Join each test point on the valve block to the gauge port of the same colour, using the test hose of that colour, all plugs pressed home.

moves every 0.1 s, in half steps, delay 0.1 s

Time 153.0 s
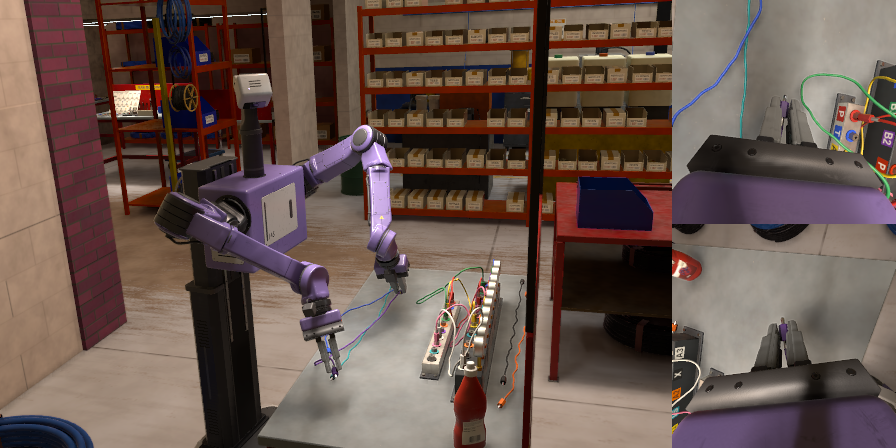C517 R492696597523586455403524495013e408604613 L542703726527589537595482474013e521594766

R564448582532532476500 L553444477465474490500
R565450582532532476500 L557446478463474490500
R565452582533532478500e539472515 L557446480463476490500
R567452582533532478500e539474515 L559448480463476490500
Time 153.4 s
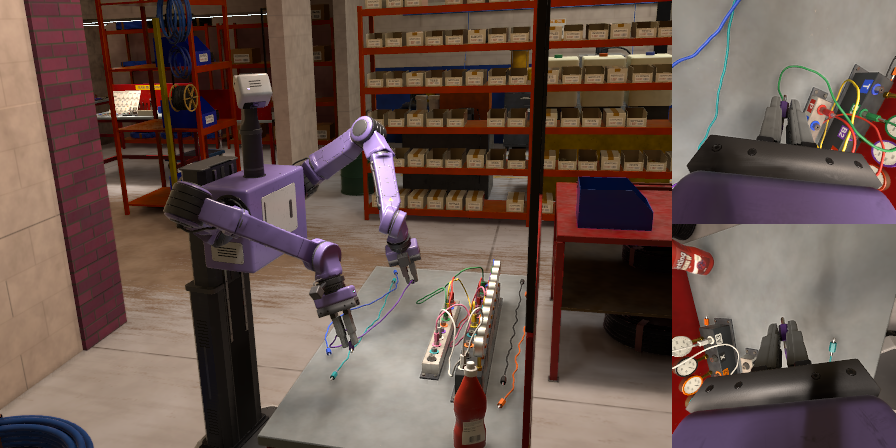C517 R502687611528590467408535518013e414598616 L551693722528593523596473493013e521589775

R568454584532532476500e539476515 L559448480465476490500
R570456584532532476500e541476517 L559448480465474490500
R570460584532532476500e543476519 L561446482463474490500
R572464585532532476500e547480521 L561446482463474490500
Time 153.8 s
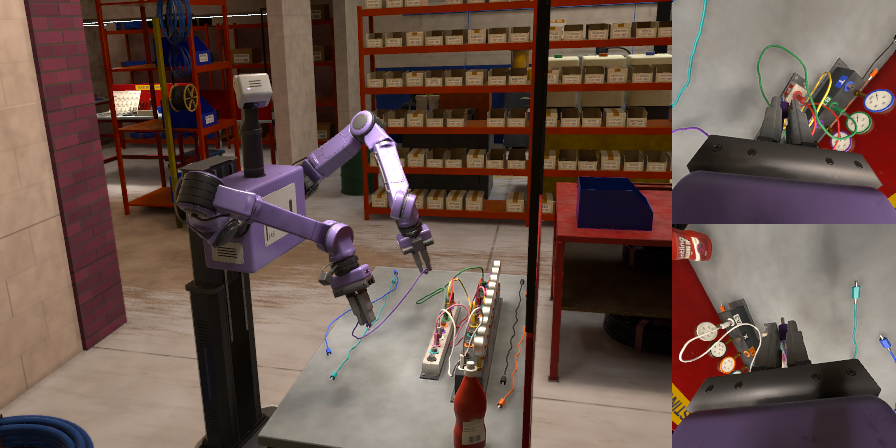C517 R512680623534591476417541539013e419595618 L559686719530595510594469510013e521587781

R574468585530532476500e550480523 L563446484463476490500
R576472585530532476500 L563448482463476490500
R576478585532532476500 L563450484463476490500
R578482585532532476500 L565450484465476490500
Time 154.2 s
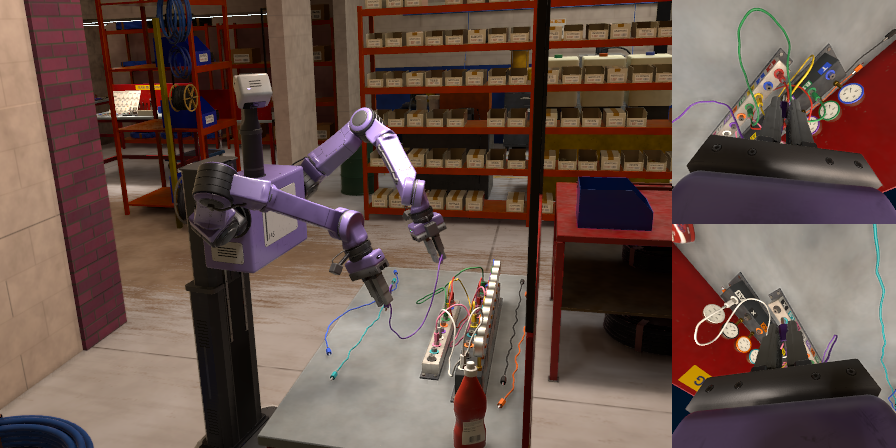C517 R524675637542590485432542561013e428591622 L570677717535594495590468531013e521586787

R580486585532532476500e562488534 L567452486465474490500
R580488583532532476500e565490538 L571454487465474490500
R582492583532532476500e565492540 L574462491463474490500
R582492583532532476500e565492548 L578472491463476490500e511516519
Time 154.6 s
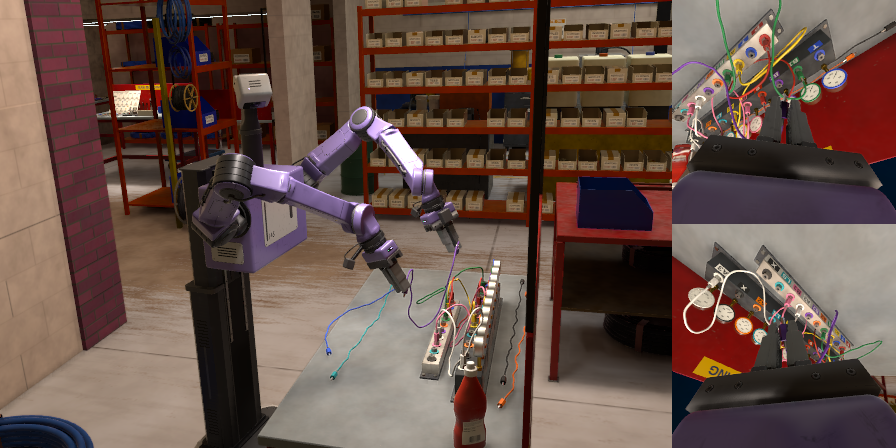C517 R539672653553585493454535581013e441588630 L582668714543588481581472552013e521586792

R582492583530532476500e568492554 L576486491463476490500
R581496581530532476500e568496558 L561510480463476490500
R581500577530532474500e568502558 L544532467463474490500
R576518565532532474500 L521550457463474488500
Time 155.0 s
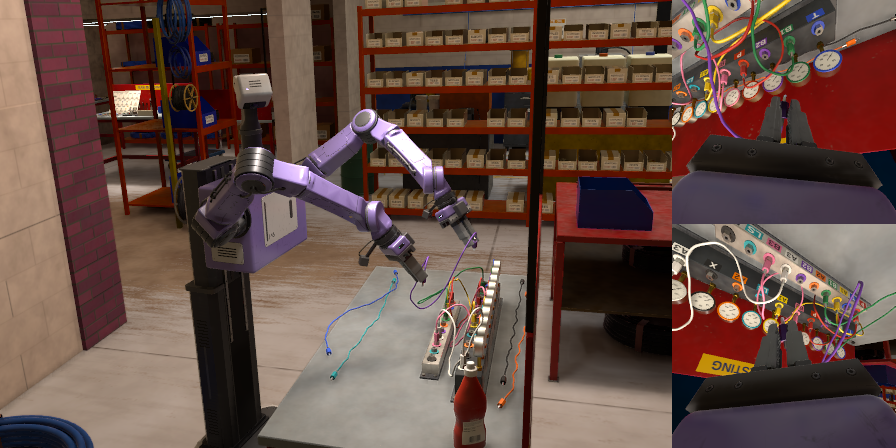C517 R550671665561579497472526592013e449587636 L593666712550582471573480566013e523589793

R567538546532532474500 L505558454465474488500e480486411
R543562511530530476500 L491564460467478490500e485498419
R517578479527528478500 L488568467470480494500
R500586464521522483500 L490570477476486496500
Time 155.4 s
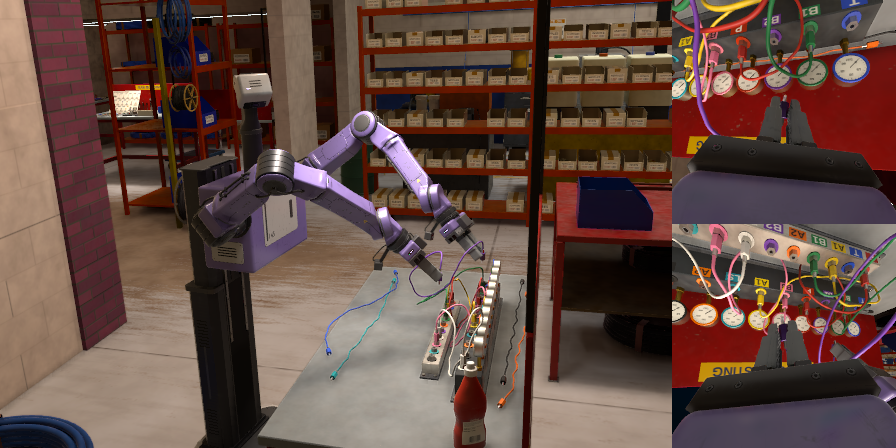C517 R562678674572569498494509599013e461596640 L596676705560570463560491580013e521589779

R494586466517516487500 L495564484480488495500
R497578480 L499556492
R497568490 L500546498
R498550498 L500534500
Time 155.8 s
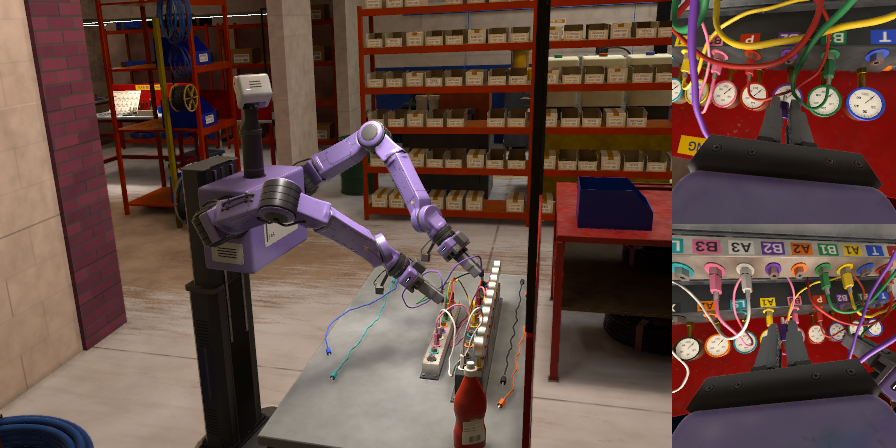C517 R562690669576565498503500600013e461607633 L595686702564565460554498584013e527597781

R498536498 L500524500
R498520500 L500516500
R500510500
R500504500
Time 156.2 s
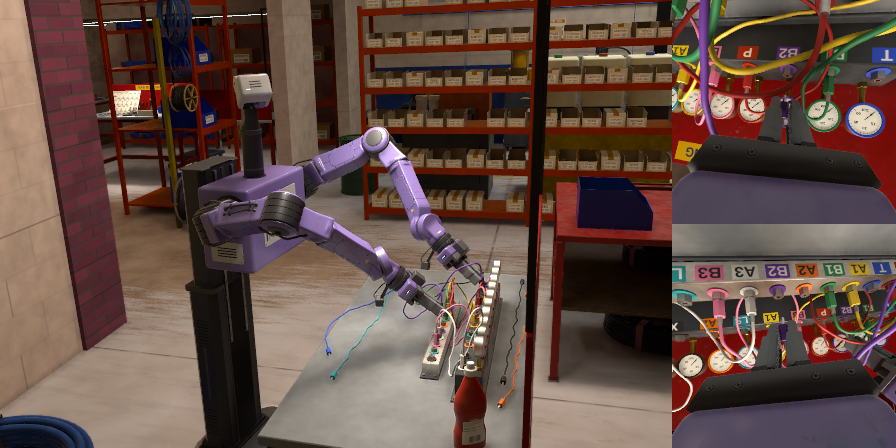C517 R561698669576564498504500600013e463614631 L595691702565565460554499584013e530602782

hold
hold
hold
hold
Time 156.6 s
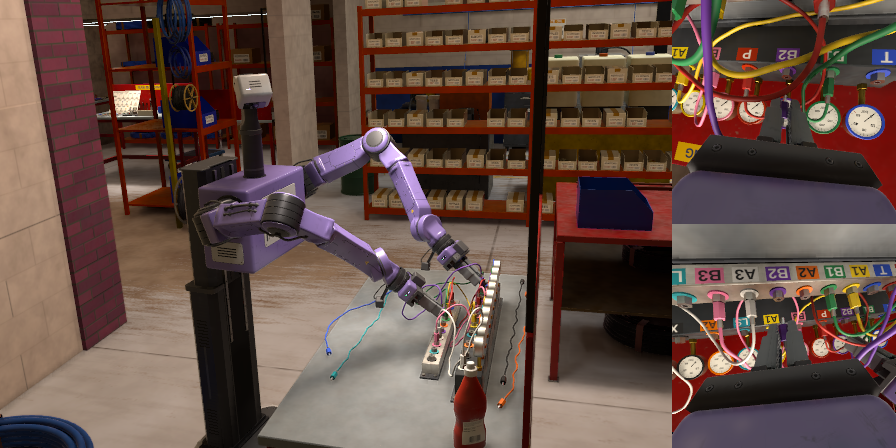C517 R561698669576564497504500600013e463614631 L595691702565565460554499584013e530602782

hold
hold
R498512500500502500500 L498512500498498502500
R498522500498502500500 L496522498
R498530500 L496530498
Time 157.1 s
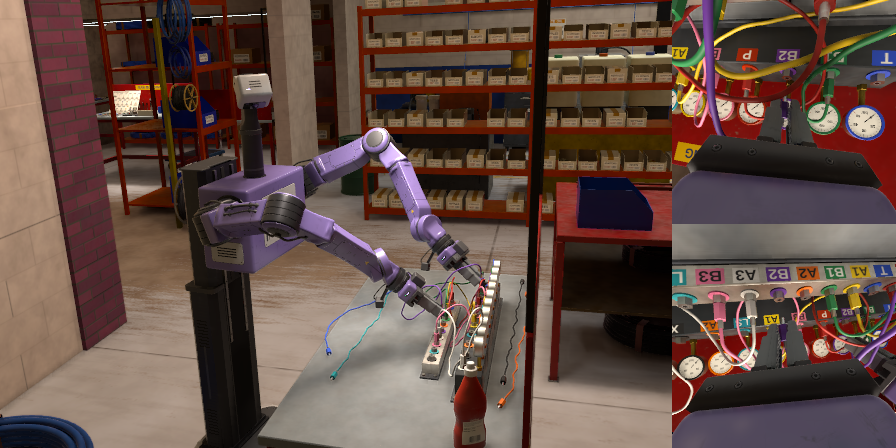C517 R561699669576564497504500600013e463615631 L595692702564565460554499584013e530603782

R500530500 L498530500
R500528500 L500528500
R500524500 L500524500
R500520500 L500522500
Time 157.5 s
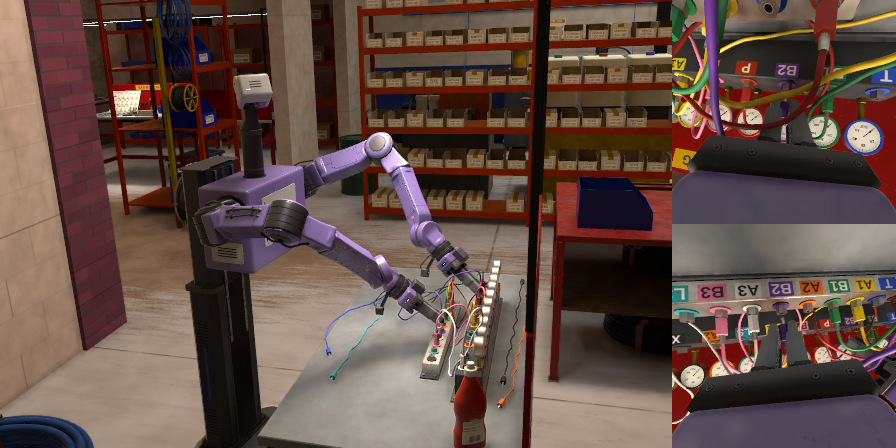C517 R561704669576565496504501600013e464619631 L594697702564565460553500585013e532607782

R500518500 L500518500
R500514500 L500516500
L500514500500500502500
hold
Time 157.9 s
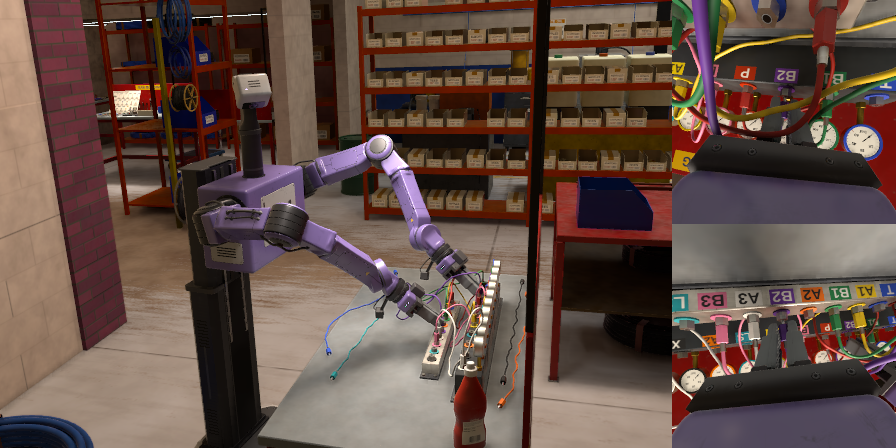C517 R561706669577564496505501600013e465621631 L594698702565564459553499585013e532608782

hold
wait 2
R500514500500500504500 L502518500502500506500
R500522500500500506500 L502526500505500510500
R500530498 L502534500507500512500
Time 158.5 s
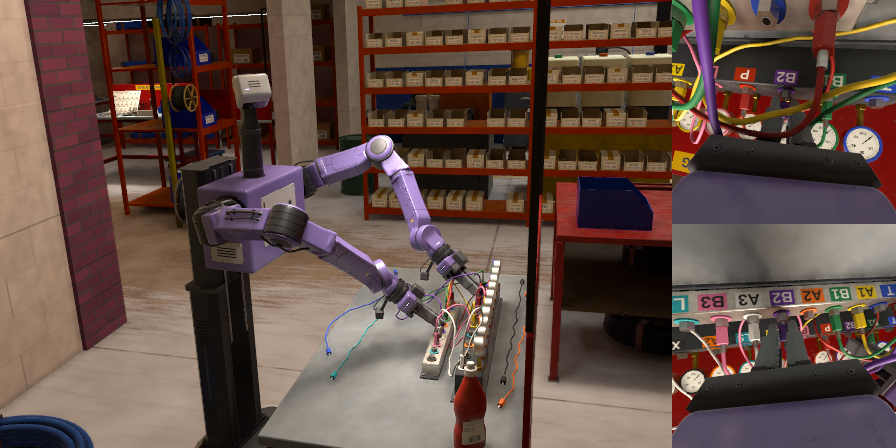C517 R561706669577564496505501600013e465621631 L594699702564565460553500585013e533608782

R502534498503500508500 L502540500
L502540500
R500528498
hold
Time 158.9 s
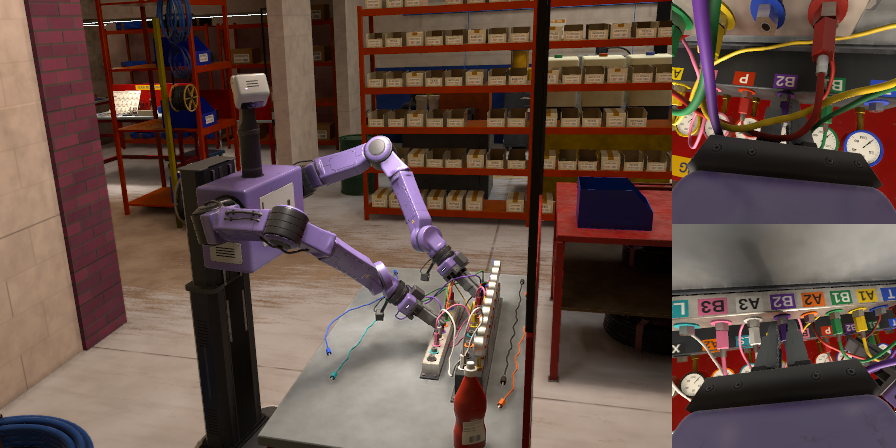C517 R561707669577564496504500600013e465622631 L594700702564566460553500585013e533609780

hold
R500514500500500504500 L500518500502502506500e497494492
R500504500500500502514 L500506500500502502514
R500502500 L500502500
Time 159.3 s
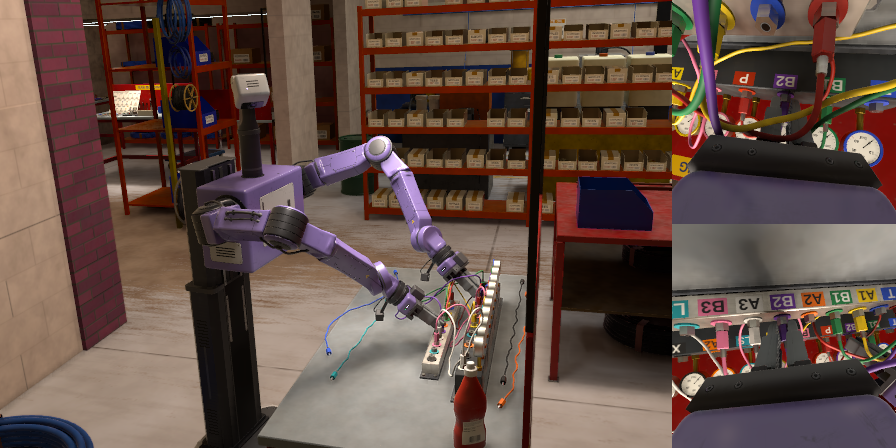C517 R561707669577563496505500600013e465623631 L594700702563566460553500585013e533609780

R502498500
L498492500
R494494502 L494494502
R492496501500500504500 L490494505502500504500
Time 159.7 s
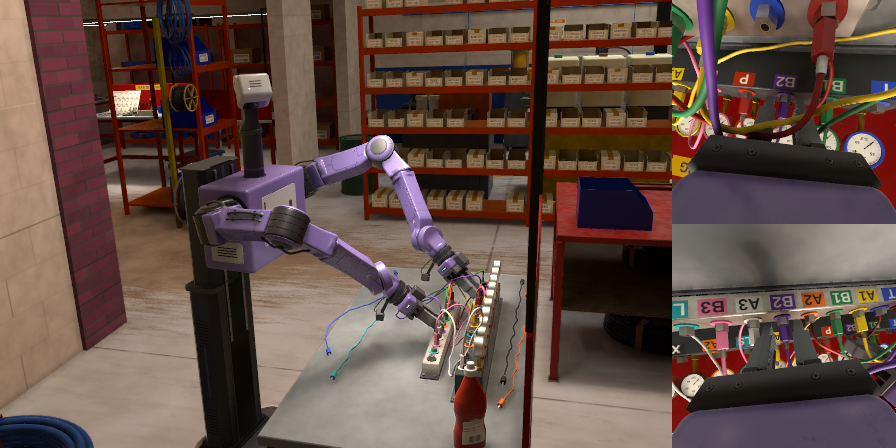C517 R561707669577564496505500600027e465622631 L594700702563566460554500584027e532608781

R486494499500500506500 L483490511504500506500
R474486500500500506500 L469480520
R462476502498500504500 L458466529504500504500
R452470501494494506500 L451456541506502506500
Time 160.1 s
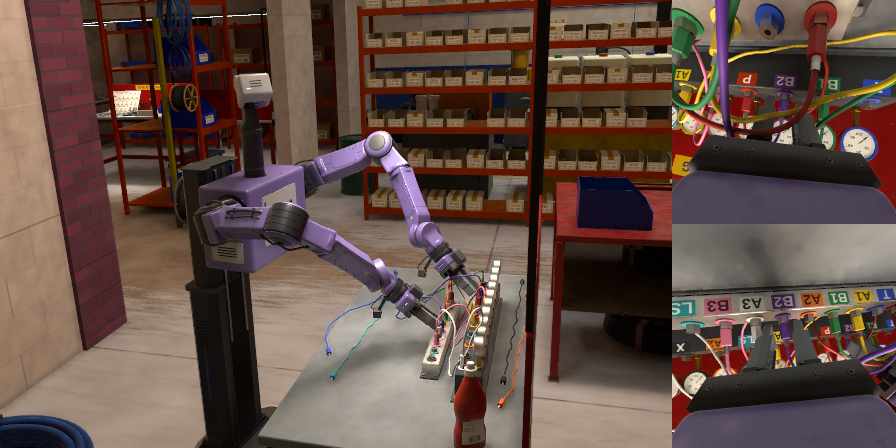C517 R558706669575566497505500600027e464619631 L591698704561569461554500584027e531604781

R448466499489488511500 L447446550512506507500
R445464494481480517500 L450442557521510513500e434398500
R445460492475474522500e478402528 L456440561527514514500e410384470
R449460487473472524500e481394543 L470438564527514516500e410398474
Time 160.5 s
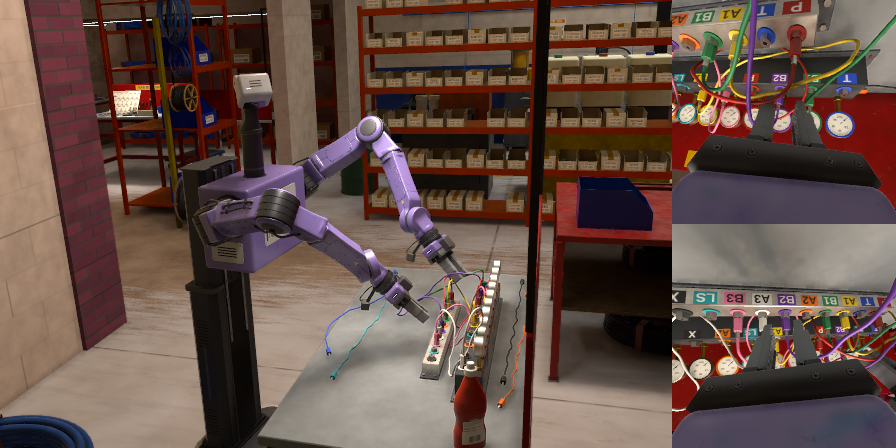C517 R549700668570572497495509599027e459607630 L582689713555576465558495581027e522588785

R453460483473472524500e482392555 L480436563527514514500e439432518
R457460481473472524500e481394569 L492442569525514514500e481474575
R458458477472472524500 L501454578527516516500
R458456473472470526500 L516470585529518520500
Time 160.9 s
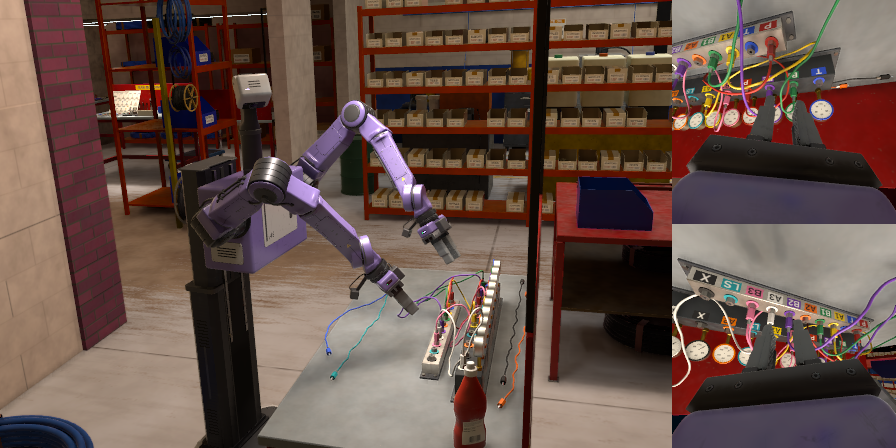C517 R541693665560580496477522595027e455590640 L579679725547584473565488575027e515580792

R458454469472470526500e472412588 L530484590531518520500
R456454467472470524500e463442545 L538498590531518520500
R450460467472470524500 L538512590531518518500
R440476472472470526500 L524522591529516518500
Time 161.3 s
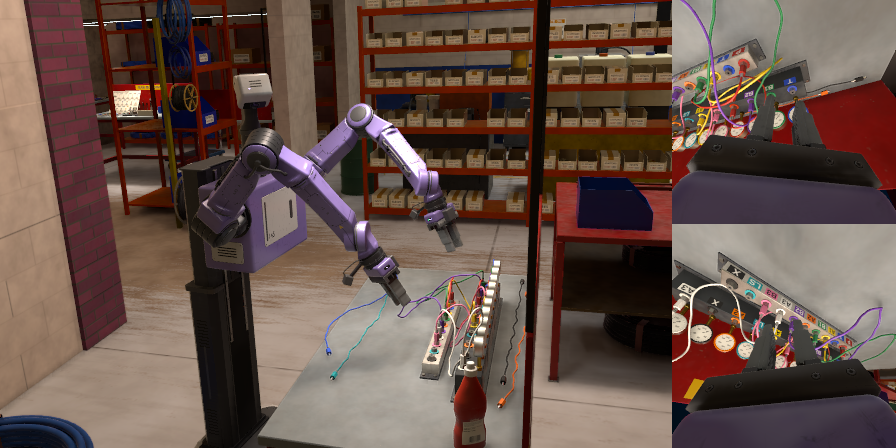C517 R535686661551586493460531586027e451579650 L584677738536592483573484567027e518585804

R434490476472468528500 L508530594529516518500
R433504482470468528500 L488532595529516516500
R431514488470468526500 L470536594531516516500e500510528
R431522494470470526500 L458536589531516516500
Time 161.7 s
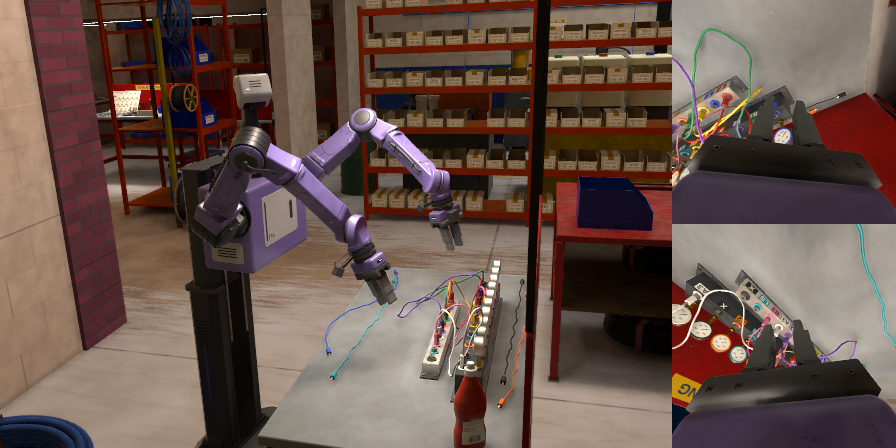C517 R524685657540591486440537571027e444577645 L585681753525597495580482557027e520590810

R432528496472470526500e503492514 L449536585531516518500
R434530500472470526500e507494520 L443536582531516518500
R434530502472470526500e512494523 L439536580531516518500
R434530504472470526500e516494531 L437534578531516518500
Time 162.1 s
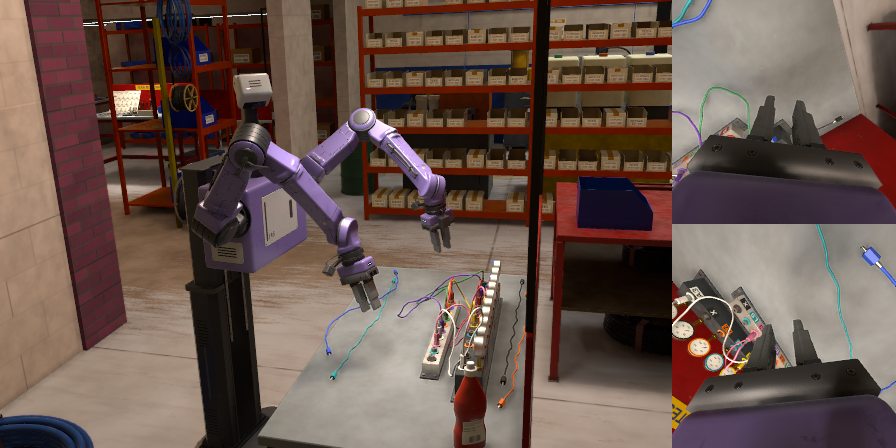C517 R513689656530593477424538553027e444575648 L576688767516598511587481545027e519590814

R436530506472470526500e520494537 L437534578529516518500
R436530506472470526500e525496540 L437534578529516518500
R436530506472470526500e529498544 L439534578529516516500
R438532506472470526500e533500548 L439534576531518516500
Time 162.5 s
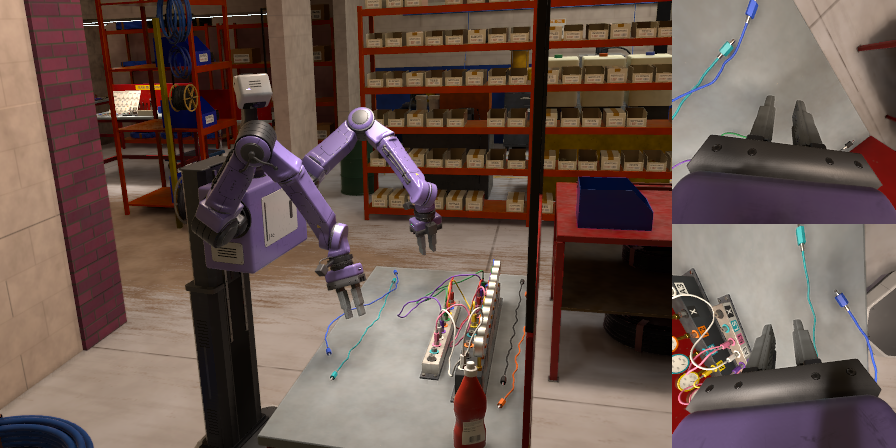C517 R501694657521591465410532530027e448574655 L565694782507596528593484532027e518589816

R440534506472470524500e537506552 L437536576531518518500
R442536506472470524500e544512555 L437538572531516518500
R442538508472470526500e548518557 L436540570531516518500
R450540507472470526500 L440540562529516516500
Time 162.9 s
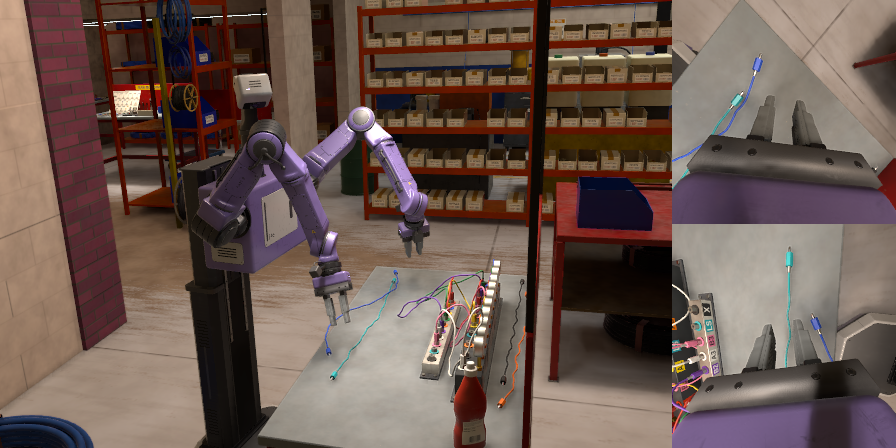C517 R492699658516588455404524512027e453575662 L556699793502591542597488522027e518589816

R458542505472470526500 L442542556529516518500
R470540504473470524500 L449540543529516516500
R480536503475472522500e553544543 L456536533527514516500
R488530503479476517500e543542519 L467528520523512513500
